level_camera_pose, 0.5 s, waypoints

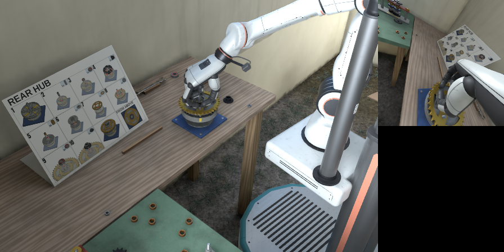R 26 855 1139, -5 100 -1, -96 -5 -26, 0, tips 24 52 154, 26 80 157, 9 64 89, -14 61 79, -31 59 72. Base. Camera 957, -1 64 77, 100 1 0
R507714535495600499404495474000t500500500i500500500m500500500r500500500l500500500 B500500500

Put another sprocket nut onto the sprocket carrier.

Rt501506497i501494497l501500500
